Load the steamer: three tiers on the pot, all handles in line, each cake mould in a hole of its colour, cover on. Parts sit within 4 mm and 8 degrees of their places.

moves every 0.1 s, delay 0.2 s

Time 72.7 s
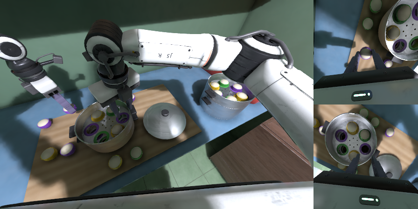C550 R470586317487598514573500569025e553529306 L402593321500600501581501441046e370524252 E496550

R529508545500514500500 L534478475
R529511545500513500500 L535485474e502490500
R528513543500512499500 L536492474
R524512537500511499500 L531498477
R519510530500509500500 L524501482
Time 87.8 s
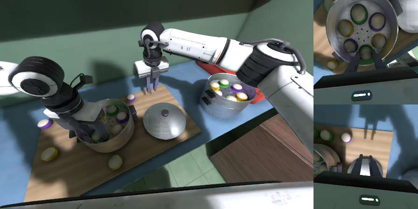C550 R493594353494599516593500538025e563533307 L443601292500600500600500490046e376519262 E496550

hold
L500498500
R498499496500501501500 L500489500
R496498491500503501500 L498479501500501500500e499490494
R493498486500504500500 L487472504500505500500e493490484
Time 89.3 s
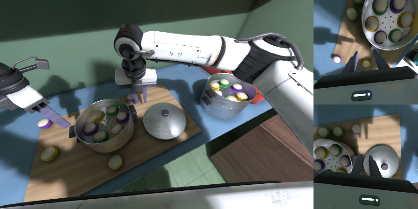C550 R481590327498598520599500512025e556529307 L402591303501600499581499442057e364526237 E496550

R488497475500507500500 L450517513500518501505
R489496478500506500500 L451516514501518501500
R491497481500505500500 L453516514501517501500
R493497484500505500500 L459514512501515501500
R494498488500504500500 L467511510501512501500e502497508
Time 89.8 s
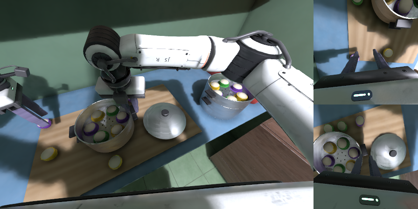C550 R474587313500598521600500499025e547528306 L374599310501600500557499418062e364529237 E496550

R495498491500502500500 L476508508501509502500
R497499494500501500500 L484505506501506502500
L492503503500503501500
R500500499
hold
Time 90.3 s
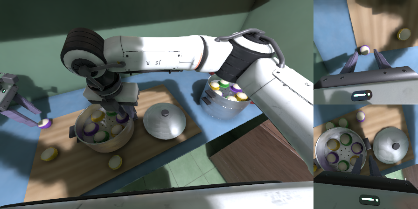C550 R471587308501598521600500493025e544528305 L360604314500600500541500409062e365529240 E496550

R500500500
R500502500
R500510501
R500519501
R500526501
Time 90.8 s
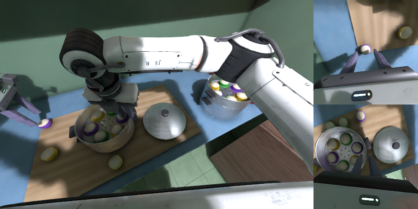C550 R471587308501598521600500493025e544529305 L360604315500600500541500409062e365529240 E496550

R501529500500500500492
R501525500
R500517500
hold
R500502500
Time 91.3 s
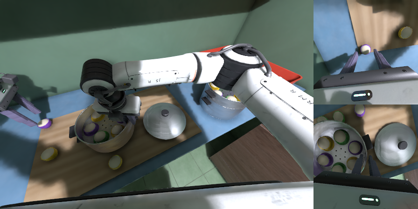C550 R471601308501598521600500493017e544535305 L360604315500600500541500409062e365529240 E496550

R500500500500500500484
hold
hold
hold
R499499500
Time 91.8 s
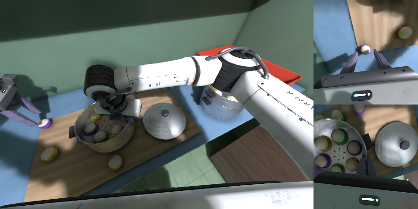C550 R471602308502598521600500493005e544535305 L360604314500600500541500409062e365529240 E496550

R500492500
R502483501
R509474503
R520469506500501503500
R535474510
R545482513
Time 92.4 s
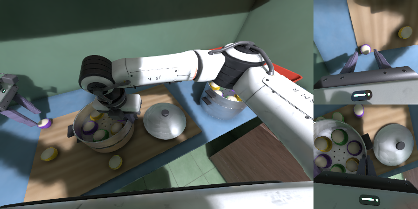C550 R475594309503598521600499494005e549530306 L360604314500600500541500409062e365529240 E496550

R550487514500501501500
R551488514
R551488514500502500500
R551488514
R551488514
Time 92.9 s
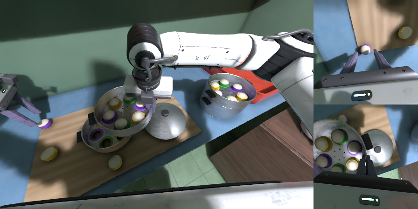C550 R500585316502598521600500492005e576528305 L360604314500600500541500409062e365529240 E496550

R551488514500501501500
R551488515
R551488514501502501500
R551488514
R551488514
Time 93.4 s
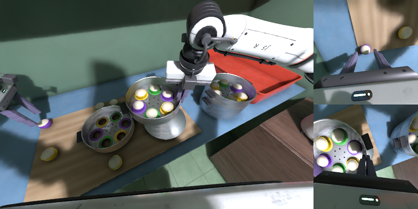C550 R529580324502598520600500491005e602528294 L360604314500600500541500409062e365529240 E496550

R551488514500501501500
R550488514500502501500
R550489514
R551491514501501501500
R552493514501501501500
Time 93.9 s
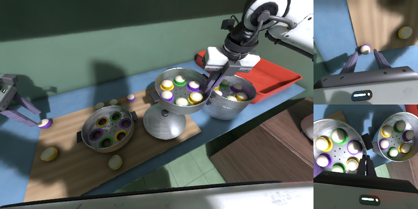C550 R558574332503598520599500489005e619529280 L360604314500600500541500409062e365529240 E496550

R552495515501502501500
R551497515
R551498514
R551498514501501501500
R550499514501502501500
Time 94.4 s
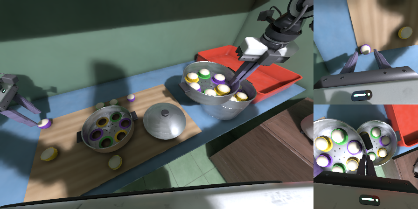C550 R587571339503598520599500488004e627531268 L360604314500600500541500409062e365529240 E496550

R547499514e504498492
R543500512e503498494
R535502510e502500496
R526505507501501500500
R515507505
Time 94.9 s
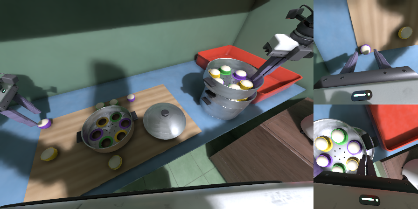C550 R614572347503598520599500486004e629531265 L360604314500600500541500409062e365529240 E496550

R506507503
R501503501
hold
R499498499501500503500
hold
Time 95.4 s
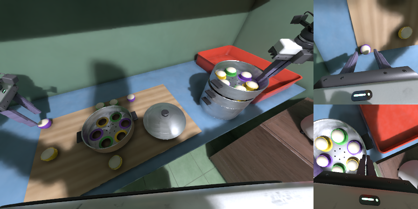C550 R620576349505598520599498485004e629532264 L360604314500600500541500409062e365529240 E496550

hold
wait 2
R498498500
hold
R498498500500500502500
hold
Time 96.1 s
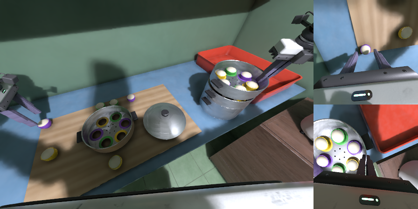C550 R620576348503598521599500485004e629532264 L360604314500600500541500409062e365529240 E496550

hold
hold
L500507500
L500515499
L499521499
L499522500500500500490
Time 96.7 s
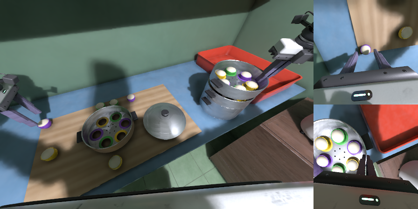C550 R619576349503598520599500485005e629532264 L360606314500600500541500409062e365529240 E496550

L500518500
L500512500501500500500
L500506500
hold
hold
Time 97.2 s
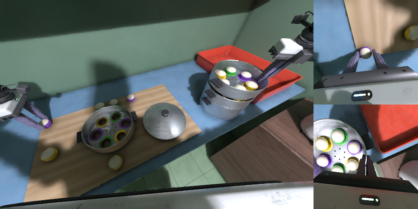C550 R619576349503598520599500485005e629532264 L360615314500600500541500409052e365531241 E496550

L500500500500500500490
hold
hold
hold
L500498499500500500494
R499501498500501502500 L504490498
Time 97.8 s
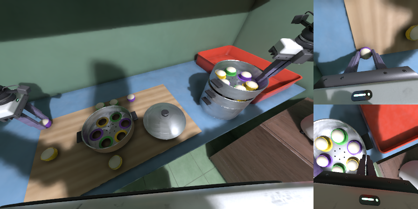C550 R619576349503598520599500485005e629532264 L360616315500600500541500409047e365531241 E496550

R499504497500502502500 L511482498
R500506497501502501500 L525479495
R500506498501502501500 L539480492
R499506498500501502500 L547484491
R499505499 L551487490e501494501
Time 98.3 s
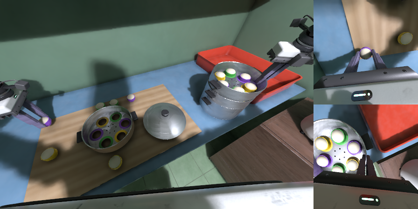C550 R620578348504598521598500482005e630532263 L368608313500600501541501409047e364530238 E496550

R499504500 L552488489
R499504501 L552487490
R500504501 L552488490
R500504501 L552489490
L552491490
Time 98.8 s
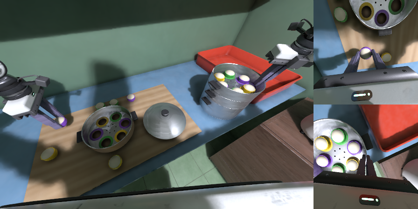C550 R619580347501598519598502482004e630533263 L399600307499600501541501409047e365527240 E496550

L551493491e509487522
L545495492e510487522
L536497493e509489518
L526499495e508495515
L517499497e505496509
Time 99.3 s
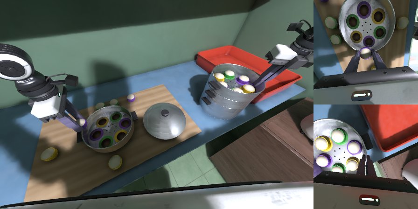C550 R619581347502598518598502482004e630533264 L424596302500600500541500409047e370521251 E496550

L509500498e503498505
hold
hold
hold
R500503501500501500500
R500503501499501500500
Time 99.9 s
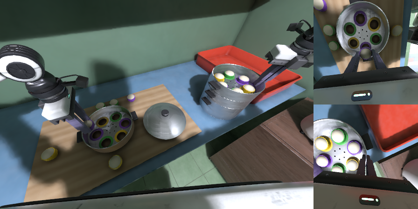C550 R619581347502598519598502482004e630533263 L429596301500600500541500409047e371520254 E496550

R499501501500500500500
hold
hold
R501501500
R502501500
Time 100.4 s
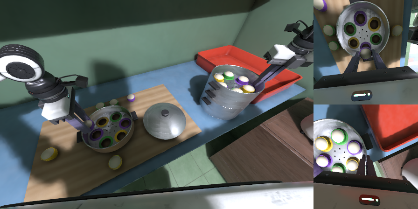C550 R619581348502599516598501482004e629533265 L429596301500600500541500409047e371520254 E496550

hold
R502501501
hold
hold
L501511500
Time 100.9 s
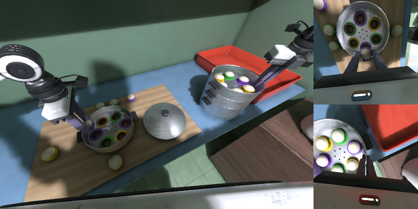C550 R620581347502599516598501482004e629533265 L429596301500600500541500409047e371520254 E496550

L501524501
L500533501
L500535500
L500528500
R501502501501500499516 L500519500500500500510
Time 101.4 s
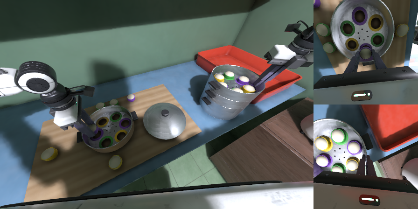C550 R620581347502599516598501482004e629533265 L429609301500600500541500409047e372525256 E496550

L500510500
hold
hold
hold
hold
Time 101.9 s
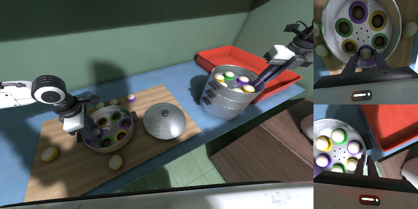C550 R620582348503599516598500482020e629533265 L429615301500600500541500409057e372527257 E496550

R499498500 L500499500
R500491500 L500495500
R500482500 L500490500
R500470500 L500484500
R497462499500500500504 L500479499e499491496
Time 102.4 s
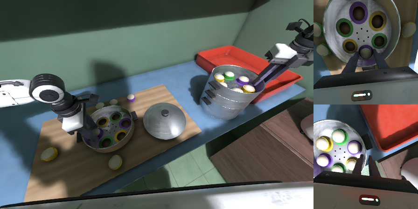C550 R620578348503599516598500482020e629532265 L429612301500600500541500409057e371526256 E496550

R486465495 L497475498500502500500e498488492
R473473490500499500500 L492475495500503500505
R461488486501498500500e501496498 L484481491500506500500
R453501483e502497496 L477489487500509500500
R452508481500499500500e501502499 L473497485500510500500
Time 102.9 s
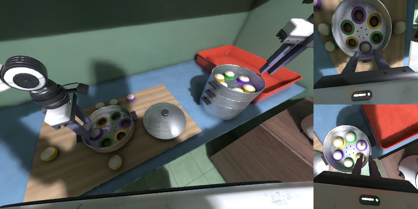C550 R609562344503598518599500483024e627528267 L425600299500600500536500407062e369523250 E496550

R452509482500498500500e498503504 L472501485499510500500
R451509482e496501507 L472503485499510501500
R450509482500498501500e494501510 L472505484500511501500
R450510482e492500513 L472505484500511500500
R451512482500498501500e490499515 L472505484500510500500
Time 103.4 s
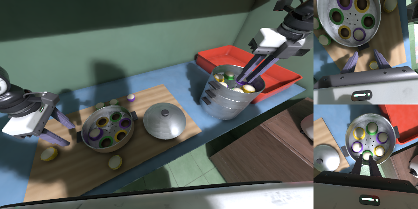C550 R582566334503598519599499486024e626528269 L410600291500600500517500401062e363530231 E496550

R452515482e488500517 L473505486500510501500
R454518483500498501500e485500519 L475504487499509501500
R455520484 L478503489500508501500
R456523483500498501500 L481504489500507500500
R456524483 L485503491500506500500
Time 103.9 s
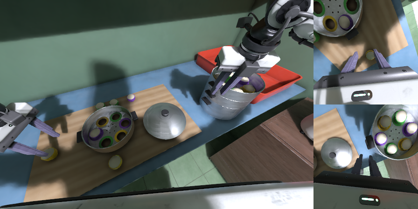C550 R556575324503598520599500489024e619529279 L396602283500600500498500400062e362538215 E496550

R456524484500498500500 L488502493500504501500
R456523485 L491502495500503501500
R459523485500498501500 L494502497500502500500
R464520487 L497501499
R470516489 L499500500
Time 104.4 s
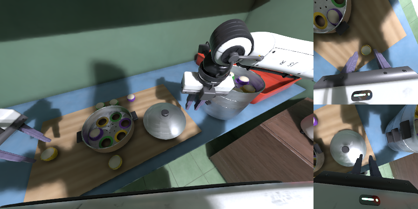C550 R532588315502598520600499492024e604533293 L390604279500600500490500400062e363541209 E496550

R479511492500499500500
R487507494
R494504497
R498501500
hold
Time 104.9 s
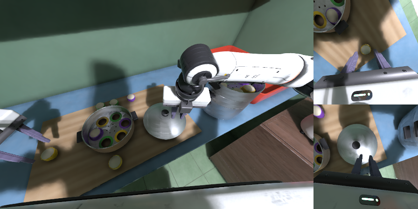C550 R521594311502598521600499493024e594535299 L389604279500600500490500400062e363541208 E496550

hold
R500500500
hold
R501500500
R501501500
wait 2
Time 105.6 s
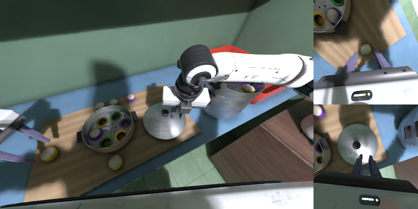C550 R521594312502598521600500493024e595535299 L389604279500600500490500400062e363541208 E496550

hold
L500507500
L500515499499501500500
L500520499
L500522500500500500490
L500518500
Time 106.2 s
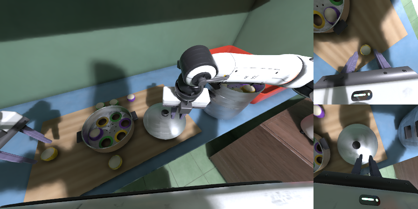C550 R521594312502598520600500493024e595535299 L389608279500600499489499401062e363540209 E496550

L500512500
hold
L500502500
L500500500500500500490
hold
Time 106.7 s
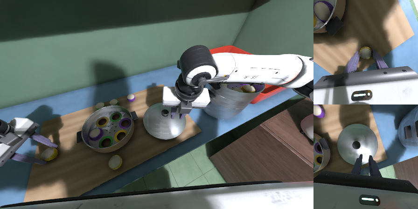C550 R521594312502598520600500493024e595535299 L389615279500600500490500401052e363540209 E496550

L500500500
hold
L501498500500500500495
L503490502
L507482507
L517477517
